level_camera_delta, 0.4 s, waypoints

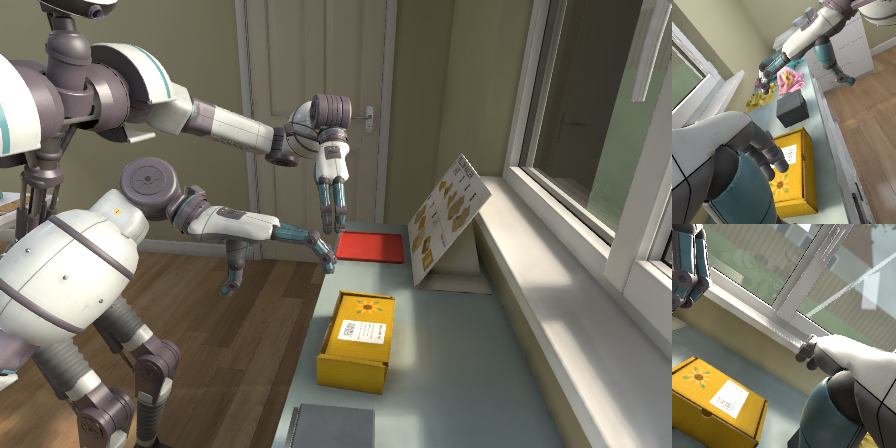R -91 356 583, 38 92 -7, 91 -39 -17, 119, tips 21 -42 132, 30 157 133, 6 158 134. L -12 333 823, 1 100 -7, -16 8 98, 65, tips 22 -15 153, 30 -101 155, 6 -101 154. Base. Camera 1346, 1 39 92, 100 -1 0

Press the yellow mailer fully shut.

R609556527506500533500t500515513i500486513m500486512 L502501500500500500501t500500500i500500500m500500500 B500500500
